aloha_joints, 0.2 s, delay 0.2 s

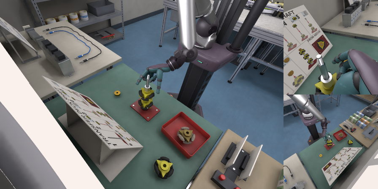R joints 20 40 46 132 57 -65 23, 515 58 171, 65 27 -71, 38 -92 0, 66, tips 15 -8 124, 15 101 125, 6 44 74, -10 40 63, -22 39 57. Torso joints 696. Camera 852 410 655, -44 -51 -74, -79 61 4
[0.356, 0.693, 0.810, 2.301, 0.986, -1.142, 0.397, 0.68, 0.015, -0.008, 0.124, 0.015, 0.101, 0.125, 0.006, 0.044, 0.074, -0.010, 0.040, 0.063, -0.022, 0.039, 0.057, 0.696]

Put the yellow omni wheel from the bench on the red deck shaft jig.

[0.373, 0.659, 0.825, 2.330, 0.998, -1.131, 0.402, 0.69, 0.015, -0.008, 0.124, 0.015, 0.101, 0.125, 0.006, 0.043, 0.074, -0.010, 0.040, 0.066, -0.021, 0.039, 0.060, 0.696]
